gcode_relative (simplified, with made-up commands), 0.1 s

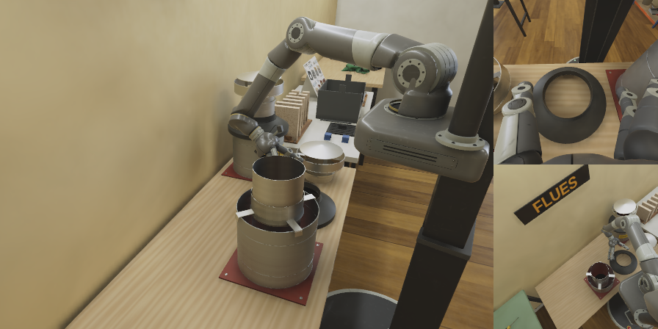R 450 -82 191, -79 -10 -60, -13 99 1, 152, tips 0 -93 176, 30 125 157, 0 90 178, -30 125 157. Camera -60 932 809, 51 -72 -47, -82 -58 0

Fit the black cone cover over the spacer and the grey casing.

G91 G1 X2.0 Y-5.4 Z-14.5 A0.0 B0.0 C0.0 S152.0
